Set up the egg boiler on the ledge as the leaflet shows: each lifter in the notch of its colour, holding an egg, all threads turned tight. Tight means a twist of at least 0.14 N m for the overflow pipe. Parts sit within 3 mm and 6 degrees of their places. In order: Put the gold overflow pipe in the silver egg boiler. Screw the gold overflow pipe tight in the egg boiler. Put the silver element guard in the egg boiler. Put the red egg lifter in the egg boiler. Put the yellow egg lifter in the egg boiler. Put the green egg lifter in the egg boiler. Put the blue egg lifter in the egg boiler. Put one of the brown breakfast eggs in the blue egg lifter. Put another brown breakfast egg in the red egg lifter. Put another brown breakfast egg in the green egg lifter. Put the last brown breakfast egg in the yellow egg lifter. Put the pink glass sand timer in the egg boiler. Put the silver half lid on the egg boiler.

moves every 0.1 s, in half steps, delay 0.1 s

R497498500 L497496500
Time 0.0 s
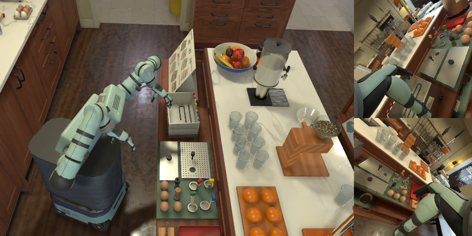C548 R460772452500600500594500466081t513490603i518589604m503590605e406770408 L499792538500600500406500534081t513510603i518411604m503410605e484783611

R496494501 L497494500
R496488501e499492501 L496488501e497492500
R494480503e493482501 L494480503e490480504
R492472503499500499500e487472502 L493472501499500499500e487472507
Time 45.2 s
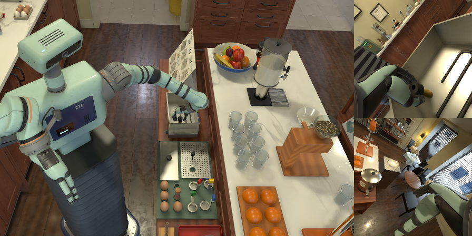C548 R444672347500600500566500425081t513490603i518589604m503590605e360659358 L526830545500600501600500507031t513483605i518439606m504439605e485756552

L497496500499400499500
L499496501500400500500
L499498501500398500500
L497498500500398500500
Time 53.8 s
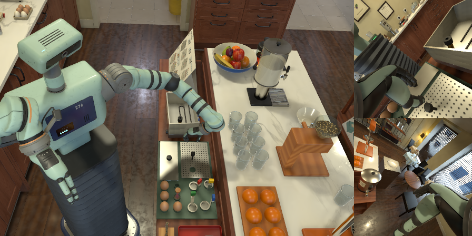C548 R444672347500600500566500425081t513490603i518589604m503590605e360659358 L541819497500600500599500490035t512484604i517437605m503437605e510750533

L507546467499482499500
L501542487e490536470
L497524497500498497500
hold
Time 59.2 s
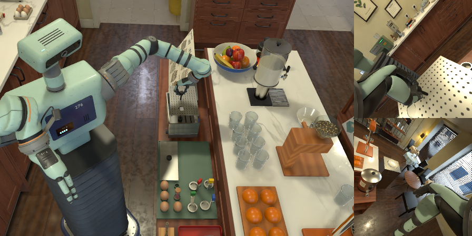C548 R443672348500600500566500425081t513490603i518589604m503590605e360659358 L525795560500600499600500508014t513475604i518448605m503448605e482728566

L497542503
L496520499
L496502499
hold
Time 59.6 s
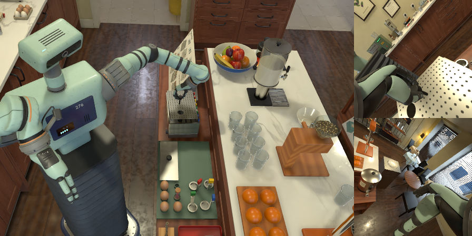C548 R444672348500600500566500425081t513490603i518589604m503590605e360659358 L525803562499600500600501508014t514475604i518448605m503448605e482733565

hold
L500514500504502496500
L501534501507504493500
L500546500504504496500
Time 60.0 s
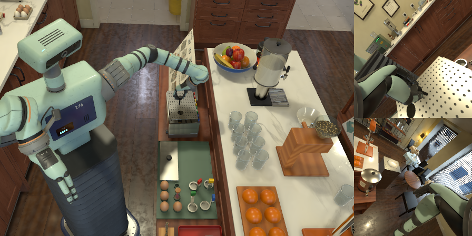C548 R444672348500600500566500425081t513490603i518589604m503590605e360659358 L525806562501600502600499507014t514475604i518448605m503448605e481737564

L499552499
L499554499
L499552499e498554473
L497548497e498550473
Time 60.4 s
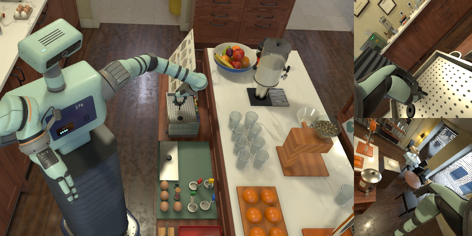C548 R444672348500600500566500425081t513490603i518589604m503590605e360659358 L525819562502600502600498505014t514475604i518448605m503448605e482748558

L496544499t500484495e501538476
L496532499
L499520499
L499506499
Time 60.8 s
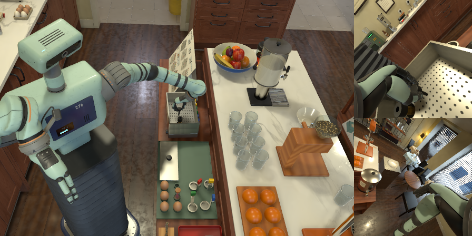C548 R444672348500600500566500425081t513490603i518589604m503590605e360659358 L525828562502600502600498505014t513475604i518448605m503448605e483755554

hold
L497496500
hold
Lt501488497i499507498m500504499
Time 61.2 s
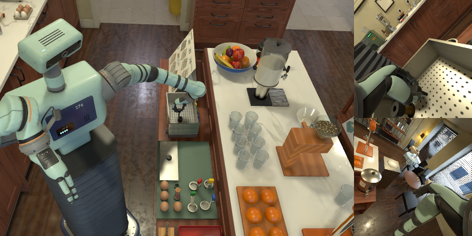C548 R444672348500600500566500425081t513490603i518589604m503590605e360659358 L525829562502600503600498505014t513475604i518448605m503448605e482755554

Lt500496499i500502499m500501499
Lt500501500i500499500m500499500
L499496499t500501500i500499500m500499500
Lt500502500i500498500m500498500
Lt500502500i500498500m500498500
Lt500506500i500493500m500494500
Lt500505500m500494500
Lm500495500
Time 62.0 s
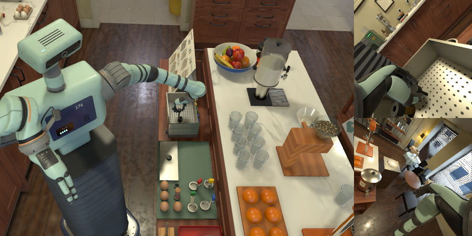C548 R444672348500600500566500425081t513490603i518589604m503590605e360659358 L525829562503600503600497505025t513480605i518442605m503443605e483755554

Lt500501500
hold
hold
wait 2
L499470499
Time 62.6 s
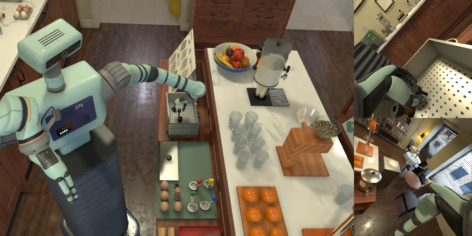C548 R444672348500600500566500425081t513490603i518589604m503590605e360659358 L525829562503600503600497505031t513482605i518439606m503439605e483755554

L499442496500498500500t500499500i500501500
L501428482500490500500t500494499i499504499m500502499
L507426459500478500500t500498500i500502500m500502500
L512446431499462501500t500494499i500504499
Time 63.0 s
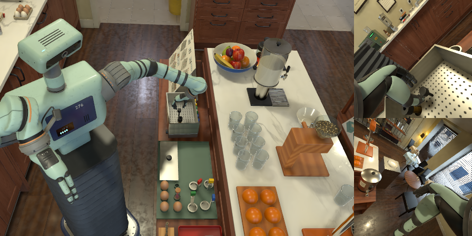C548 R444672348500600500566500425081t513490603i518589604m503590605e360659358 L526817559503600503599497511026t513480604i518441605m503440605e482745560

L516472407499448501500t500501500i500499500
L520486397497442500500
L520490394496440501500
L519490392496440501500
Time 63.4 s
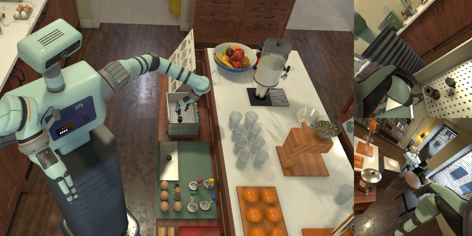C548 R444672348500600500566500425081t513490603i518589604m503590605e360659358 L530812539502600504588497548025t513479604i518441605m503441605e486743559

L517490394497442500500
L517492394497442500500e498530484
L517492394497440500500e494536483
L520492394497440500500
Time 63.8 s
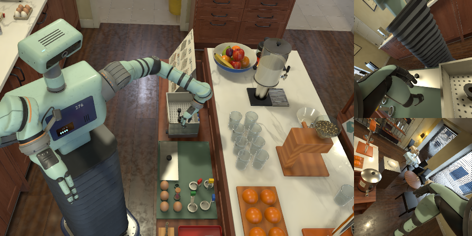C548 R444672348500600500566500425081t513490603i518589604m503590605e360659358 L534811516499600503559498581026t513480604i518441605m503441605e486749556

L520492394497440497500
L519492392497442497500
L519490392497442497500
L519490392497440497500
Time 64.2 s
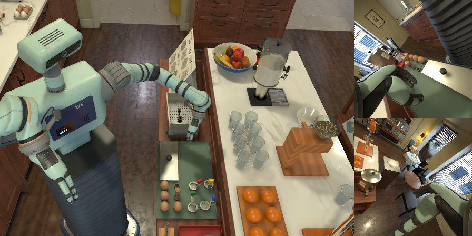C548 R444672347500600500566500425081t513490603i518589604m503590605e360659358 L539810492499600503518498598026t513480604i518441605m503441605e487755551

L519492395497440497500e511534466
L517492394497442497500e514538457
L519490392497442497500e518540448
L519490392497440497500e518546433
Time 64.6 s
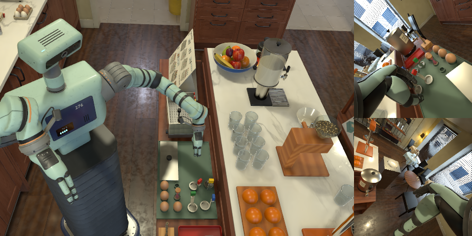C548 R444672347500600500566500425081t513490603i518589604m503590605e360659358 L544809469499600502474498597026t513480604i518441605m503441605e491762542

L517494394497442497500e513554421
L515514408497450497500e502558415
L511534426499458496500
L507542456500474497500
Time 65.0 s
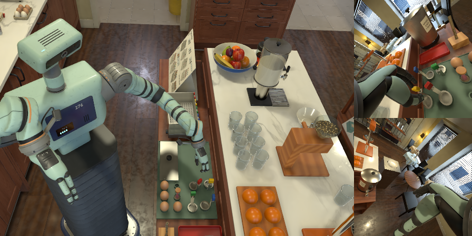C548 R444672347500600500566500425081t513490603i518589604m503590605e360659358 L548810450499600500441499581026t513480604i518441605m503441605e493771529

L500540483
L497524497
L499506501
L499500501499498499500
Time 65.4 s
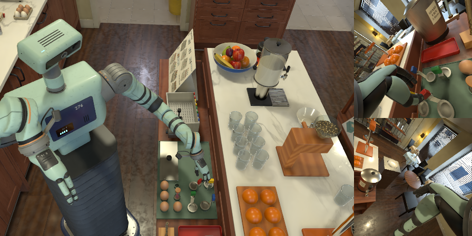C548 R444672347500600500566500425081t513490603i518589604m503590605e360659358 L549819444500600500433499574026t513480604i518441605m503441605e490776521

hold
hold
L497514500
L496532501
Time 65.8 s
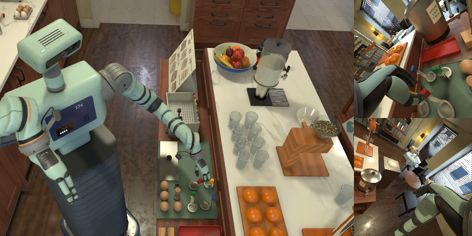C548 R444672347500600500566500425081t513490603i518589604m503590605e360659358 L549819444500600500432500573026t513480604i518441605m503441605e490777521

L497536503
L499532501
L499518501
hold
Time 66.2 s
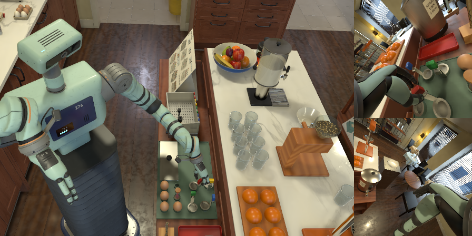C548 R444672347500600500566500425081t513490603i518589604m503590605e360659358 L549827444500600500432500573026t513480604i518441605m503441605e488778519

hold
L497496500t500498500i500502500m500503500
Lt500496500i500504500m500505500
Lm500505500
Lt500496500i500504500m500505500
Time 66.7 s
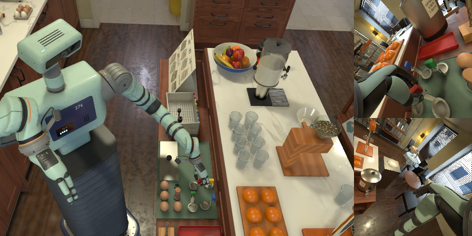C548 R444672347500600500566500425081t513490603i518589604m503590605e360659358 L548828444500600500432500573023t513478604i518443605m503443605e488778519

Lt500497500i500504500m500505500
Lt500497500i500504500m500505500
Lt500497500i500504500m500504500
Lt500497500i500504500
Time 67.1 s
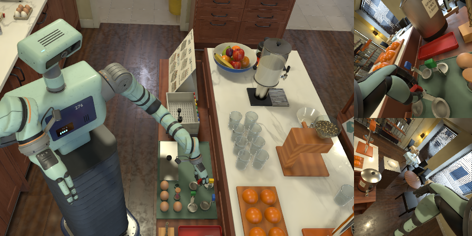C548 R444672347500600500566500425081t513490603i518589604m503590605e360659358 L548828444500600500432500573013t513474604i518448605m503450606e488778519

Lt500501500i500501500m500501499
Lt500495499i500502499m500502499
Lt501490497i500504498m501504498
Lt501487495i500507497m501505498
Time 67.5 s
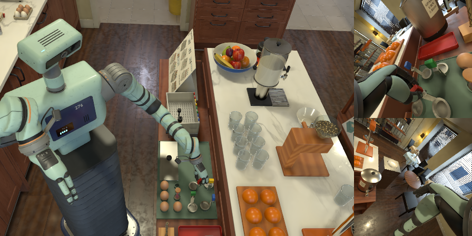C548 R444672347500600500566500425081t513490603i518589604m503590605e360659358 L548828444500600500432500573010t513473604i518450605m503451605e488778519

Lt501488496
Li499507498m500506498
hold
hold
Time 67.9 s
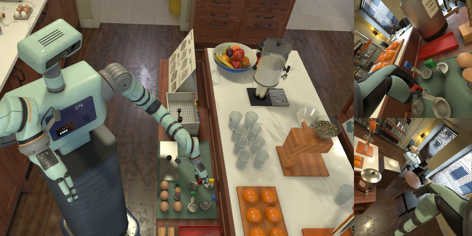C548 R444672347500600500566500425081t513490603i518589604m503590605e360659358 L548828444500600500432500573008t513472604i517451605m504452605e488778519

Lm500505498
L499492501
L499472501
L499448504
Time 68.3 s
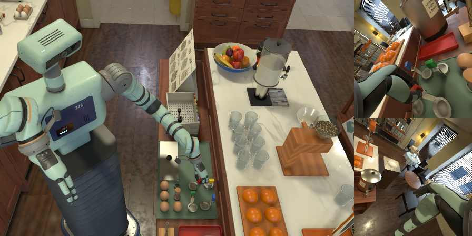C548 R444672347500600500566500425081t513490603i518589604m503590605e360659358 L549825444500600500432500573008t514472604i517451605m503452605e489778520

L497426511500498500500
L497416525500496500500
L498418545500492500500
L498428562501488501500
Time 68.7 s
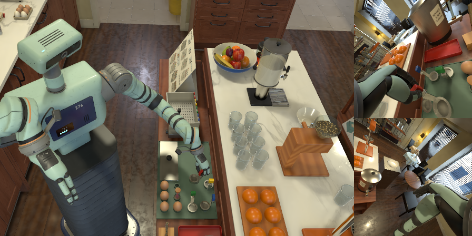C548 R444672347500600500566500425081t513490603i518589604m503590605e360659358 L548809450500600500429501571008t514472604i517451605m503452605e491773527

L498444579501486501500e484476557
L497458592500484500500
L497470600500482500500
L497476603501480501500
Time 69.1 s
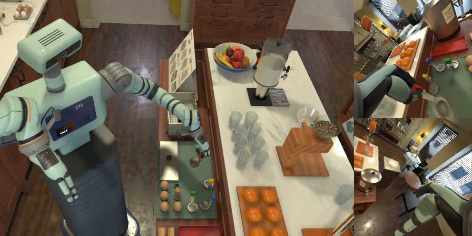C548 R444672347500600500566500425081t513490603i518589604m503590605e360659358 L548800469500600499421501562008t514472604i517451605m503452605e485768541

L497478603501480501500t499488497
L495476602500482500500
L497476600500482500500e449474546
L498478602503480500500e449476540
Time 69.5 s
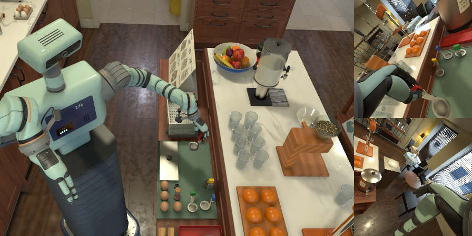C548 R444672347500600500566500425081t513490603i518589604m503590605e360659358 L548795492500600499413500550008t513472604i517451605m503452605e474761553

L497478603503480500500e452474537
L495476602500480500500
L497476600500480500500
L497478600503482500500
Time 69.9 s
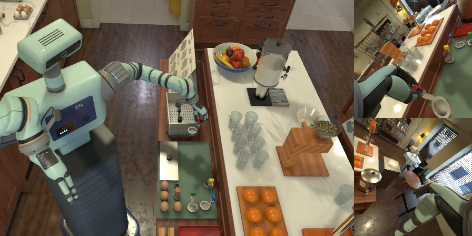C548 R444672348500600500566500425081t513490603i518589604m503590605e360659358 L547790514500600499407500536008t513472604i517451605m503452605e463755561

L497478600503482500500
L498476599500480500500
L498478599500480500500e469480514
L497478600503482500500e472482512
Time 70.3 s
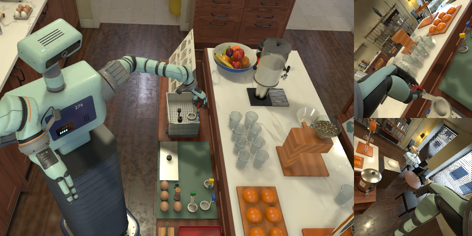C548 R444672348500600500566500425081t513490603i518589604m503590605e360659358 L547786537500600499403500522008t513472604i517451605m503452605e455749565

L497476600503482500500e477480512
L498476599501480499500e484496502
L498476599501480499500e493508496
L497478600501482501500e497500500
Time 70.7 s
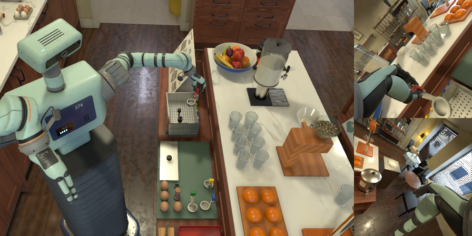C548 R443672348500600500566500425081t513490603i518589604m503590605e360659358 L547781560500600499400500508008t513472604i517451605m503452605e452748566

L497480598501482501500
L497484595503482500500
L498510582503484500500
L499540561501486499500
